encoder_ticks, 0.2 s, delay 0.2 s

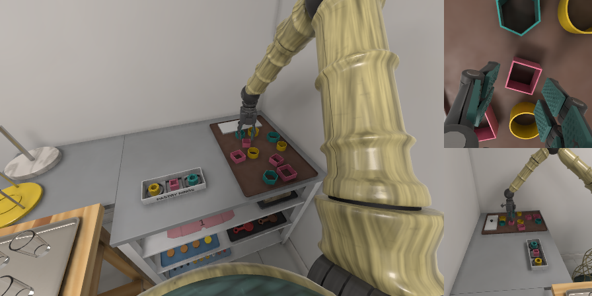R joints 136 20 -7 94 -15 -42 18, 760 -459 918, -2 1 -100, -44 -90 0, 56. Torso joints 622. Base. Head -24 41. Camera 127 -36 1479, 69 -31 -66, -41 -91 0
3596,2281,1973,3118,1879,1574,2258,56,622,0,0,2048,1776,2514

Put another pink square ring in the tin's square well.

3591,2286,1969,3109,1879,1577,2256,56,622,0,0,2048,1776,2514
